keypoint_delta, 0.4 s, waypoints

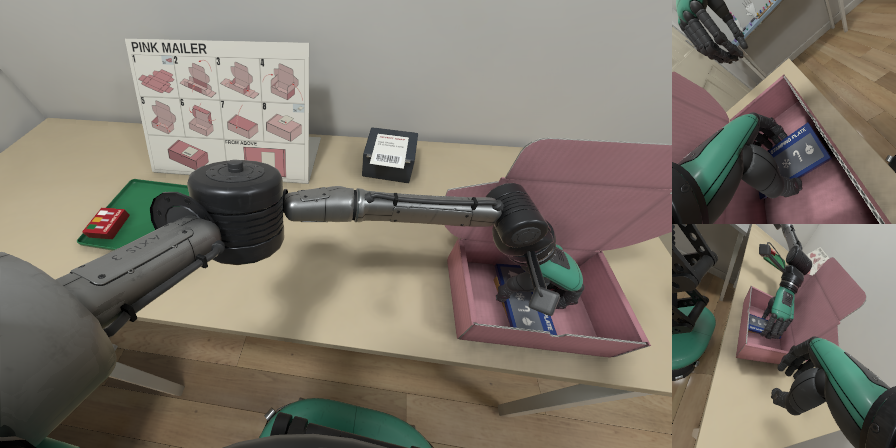R 522 362 139, -7 100 4, -83 -8 55, 27, tips 15 26 124, 21 68 125, 4 68 125, -12 69 121, -27 71 109. L 316 473 196, 0 100 -1, -99 0 12, 63, tips 15 -6 124, 21 -84 125, 4 -84 126, -13 -83 122, -27 -90 109. Base. Head 12 45. Camera 1284, -2 79 61, 100 3 0

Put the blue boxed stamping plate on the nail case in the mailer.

R500500500496500503503500498t500500500i500500500m500499500r500500500l500500500 L500501500493499501506499500t500503500i500497500m500497500r500497500l500497499 B500500500
